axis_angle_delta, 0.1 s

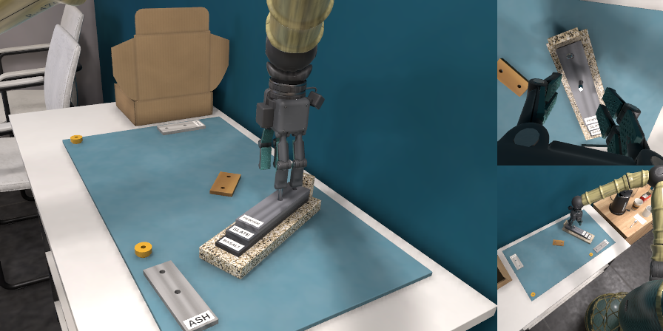R 667 -507 127, 1 0 -100, -71 -71 0, 67. Base. Camera -57 -766 515, 82 37 -45, 43 -90 5

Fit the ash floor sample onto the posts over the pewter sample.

position: -2.3 0.5 0.4; rotation: 0.00 0.00 -1.00 25.0
base: 0.0 0.0 0.0
